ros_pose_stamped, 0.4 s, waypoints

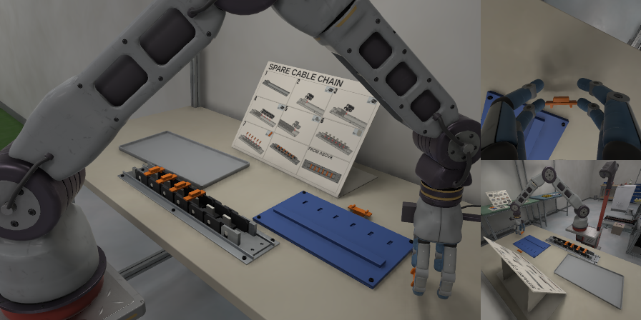R 762 -435 889, 5 -10 -99, -91 -42 0, 51, tips 18 -34 147, 18 34 147, -18 35 147, -18 -35 147. Base. Camera 154 -574 1341, 64 64 -42, 71 -70 3
pose: {position: {x: 0.7619, y: -0.4347, z: 0.8894}, orientation: {x: 0.842, y: -0.537, z: 0.049, w: 0.029}}
gripper: {position: 0.0511}
thumb: {thumb_x: 0.0183, thumb_y: -0.0336, thumb_z: 0.1467}
index: {index_x: 0.0184, index_y: 0.0335, index_z: 0.1467}
middle: {middle_x: -0.0184, middle_y: 0.0352, middle_z: 0.1470}
ring: {ring_x: -0.0184, ring_y: -0.0349, ring_z: 0.1472}
base: {forward: 0.0000, left: 0.0000, turn_left: 0.000}

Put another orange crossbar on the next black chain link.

pose: {position: {x: 0.7497, y: -0.3619, z: 0.9135}, orientation: {x: 0.937, y: -0.345, z: 0.000, w: -0.055}}
gripper: {position: 0.0526}
thumb: {thumb_x: 0.0183, thumb_y: -0.0338, thumb_z: 0.1464}
index: {index_x: 0.0184, index_y: 0.0334, index_z: 0.1464}
middle: {middle_x: -0.0184, middle_y: 0.0331, middle_z: 0.1462}
ring: {ring_x: -0.0184, ring_y: -0.0319, ring_z: 0.1461}
base: {forward: -0.0001, left: -0.0005, turn_left: 0.000}
